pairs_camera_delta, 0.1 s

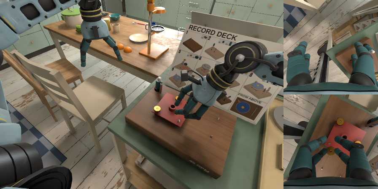R 134 48 456, -42 59 69, 14 -71 69, 17, tips 19 -17 131, 19 17 131, -19 17 131, -19 -17 131. L -151 -137 519, -1 70 72, 95 -22 23, 112, tips 19 66 131, 19 -66 131, -19 -66 131, -19 66 131. Base. Camera 491, 0 -70 -72

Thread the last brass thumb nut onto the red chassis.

R: position x=+0 y=+0 z=-1 rotation rx=+0.0 ry=+0.0 rz=+0.0 grip=+1 thumb thumb_x=+0 thumb_y=-1 thumb_z=+0 index index_x=+0 index_y=+0 index_z=+0 middle middle_x=+0 middle_y=-16 middle_z=-6 ring ring_x=+0 ring_y=+15 ring_z=-6 | L: position x=+1 y=+0 z=-1 rotation rx=+0.1 ry=+0.0 rz=+0.0 index index_x=+0 index_y=+0 index_z=+0 | base forward=-1 left=-8 turn_left=+0.8
